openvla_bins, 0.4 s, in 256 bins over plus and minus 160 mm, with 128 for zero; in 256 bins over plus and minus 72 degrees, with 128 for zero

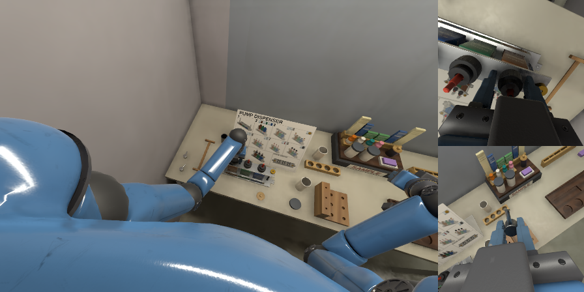R 596 108 556, 48 -7 88, 73 58 -36, 23. L 83 78 910, 0 52 85, -99 -13 8, 51. Base. Head 18 58. Camera 1753, 0 -53 -85

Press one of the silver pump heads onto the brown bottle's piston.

83 121 152 104 124 95 38 124 103 89 133 117 105 139 128 128 128 128 128
